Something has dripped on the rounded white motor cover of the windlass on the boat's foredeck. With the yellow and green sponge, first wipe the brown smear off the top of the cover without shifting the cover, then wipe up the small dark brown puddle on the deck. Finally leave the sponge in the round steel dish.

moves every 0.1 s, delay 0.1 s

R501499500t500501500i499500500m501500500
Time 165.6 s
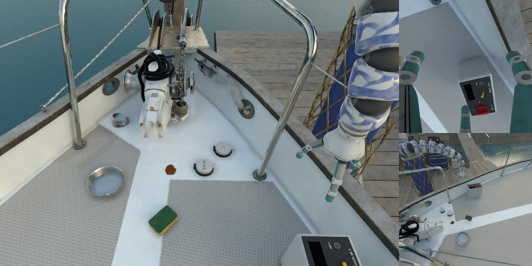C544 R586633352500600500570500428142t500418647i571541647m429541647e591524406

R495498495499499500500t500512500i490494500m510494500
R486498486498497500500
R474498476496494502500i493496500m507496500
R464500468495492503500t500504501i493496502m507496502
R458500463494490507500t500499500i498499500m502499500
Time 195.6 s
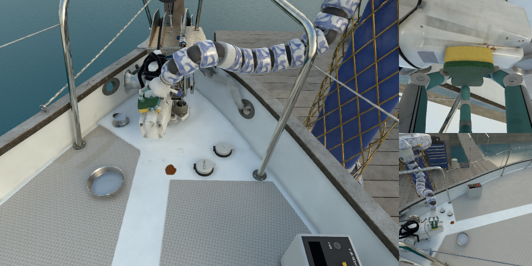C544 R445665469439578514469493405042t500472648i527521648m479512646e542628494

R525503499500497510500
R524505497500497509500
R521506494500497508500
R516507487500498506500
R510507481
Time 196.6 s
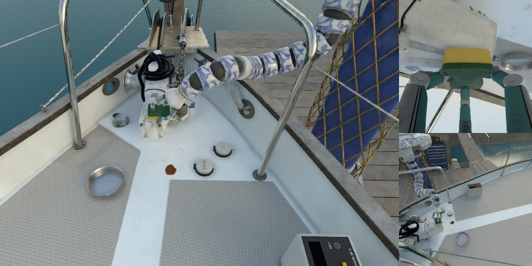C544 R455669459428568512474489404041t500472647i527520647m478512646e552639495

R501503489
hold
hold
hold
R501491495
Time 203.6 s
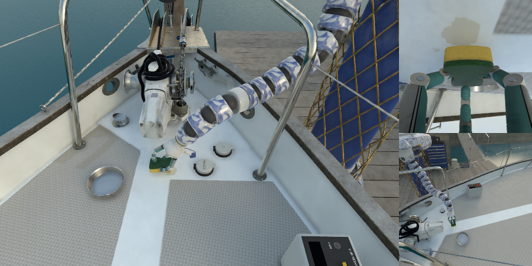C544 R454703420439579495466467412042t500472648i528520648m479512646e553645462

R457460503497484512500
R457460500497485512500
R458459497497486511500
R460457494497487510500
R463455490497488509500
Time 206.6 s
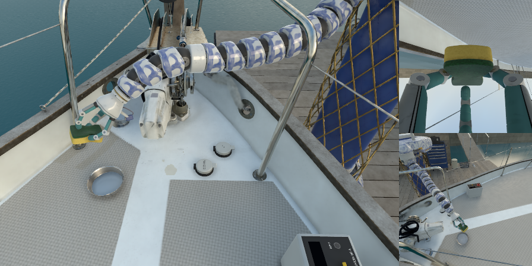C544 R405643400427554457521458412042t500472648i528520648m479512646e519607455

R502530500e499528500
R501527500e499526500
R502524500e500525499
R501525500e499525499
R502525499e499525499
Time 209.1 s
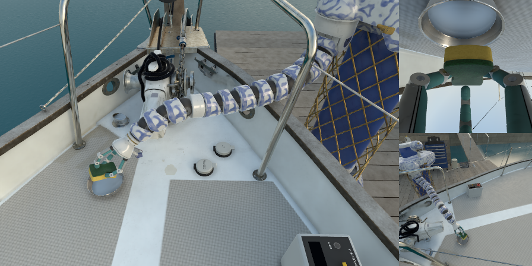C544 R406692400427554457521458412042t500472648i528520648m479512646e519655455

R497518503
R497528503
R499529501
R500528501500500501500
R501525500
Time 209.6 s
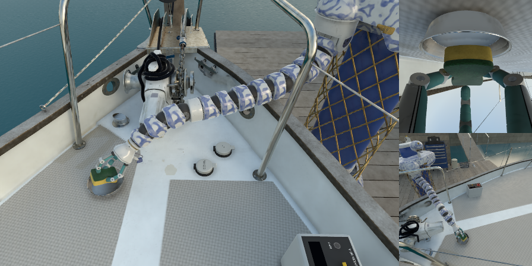C544 R404703400427553457521457412042t500472648i528520648m479512646e517659456

R501516501
hold
hold
hold
R501498499
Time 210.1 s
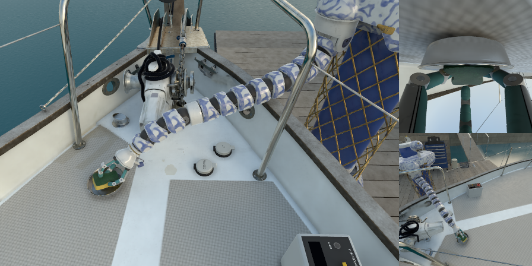C544 R404708400427552457521457412042t500472648i528520648m479512646e517661457

R501497499t500498500i501497500m495503501
R500496499t500487500i509501500m485508501
Rt500480499i514504499m479512500
R500496500t500482498i513504498
Rt500487498i510504498m489506499
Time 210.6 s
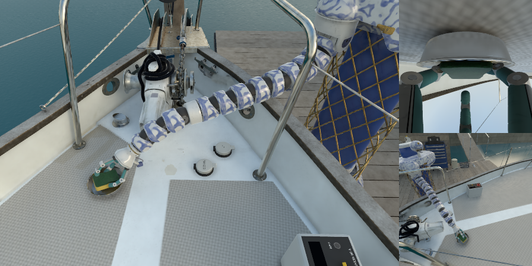C544 R404707400427552457521457412076t500453647i540523647m461522647e516658456

R501497500t500495499i504502499
R501497500t500500501
R500497500t500502500i499500500
R500497500t500502500
R500496500t500501500
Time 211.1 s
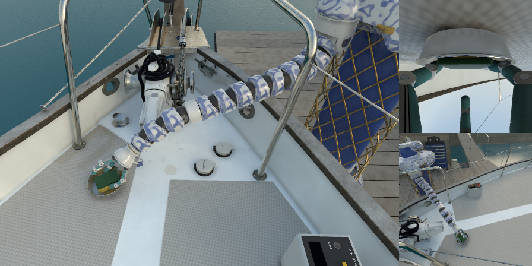C544 R403706400427552457521457412085t500449646i544525646m457525646e515656456

hold
hold
hold
R502497500
R502496500
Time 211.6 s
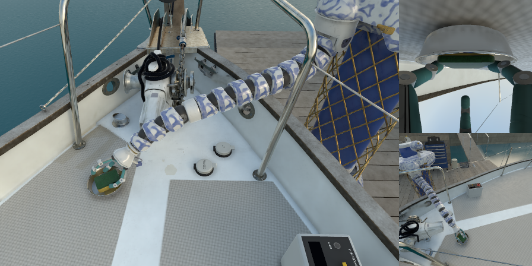C544 R403706400427552457521457412085t500450647i544525646m457525646e515655456

R502489500
R502480500
R502467500
R501460500e503485496
R501457501e503479497
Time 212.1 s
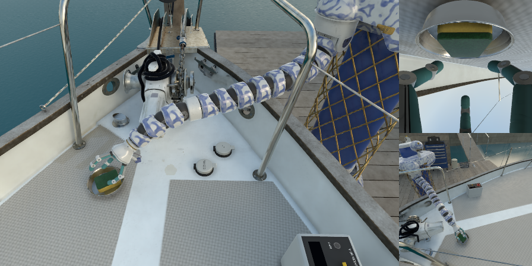C544 R403696400427553457521457412085t500450647i544525646m457525646e517654455

R501456500
R502464501
R502472499
R500482500
R500490500
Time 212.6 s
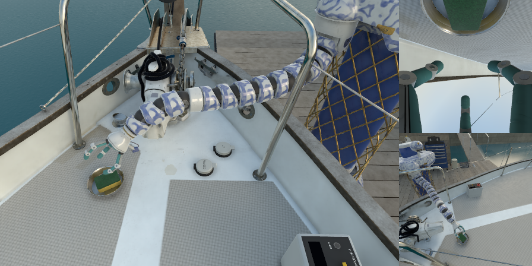C544 R403682400427552457521457412085t500450647i544525646m457525646e517647454

hold
hold
hold
hold
hold
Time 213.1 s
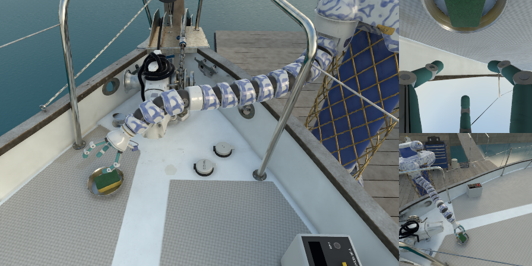C544 R403681399427552457521457412085t500450647i544525646m457525646e517646454

hold
R502498501
hold
hold
R501498500
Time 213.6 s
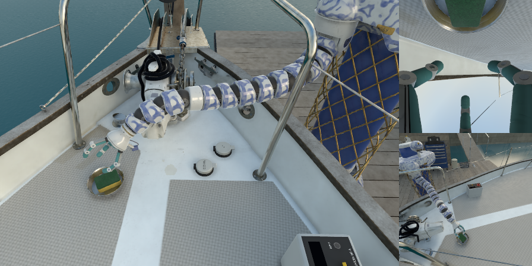C544 R403680400427552457521457412085t500450647i544525646m457525646e517646454

hold
hold
hold
hold
hold
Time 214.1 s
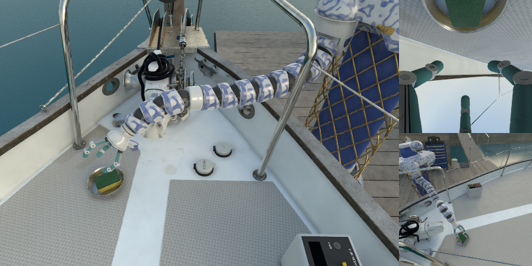C544 R403680400427552457521457412085t500450647i544525646m457525646e517646454

hold
hold
hold
hold
hold
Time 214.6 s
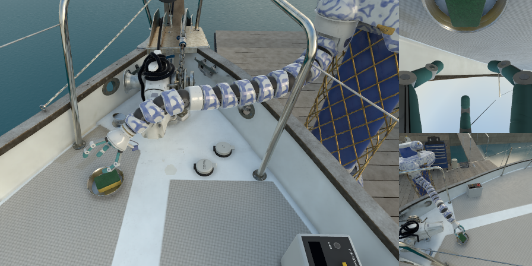C544 R403680400427552457521457412085t500450647i544525646m457525646e517646454

hold
hold
hold
hold
hold
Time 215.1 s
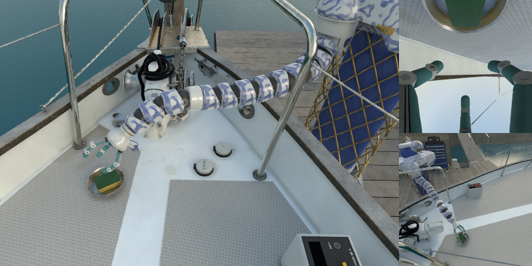C544 R403680400427552457521457412085t500450647i544525646m457525646e517646454

done
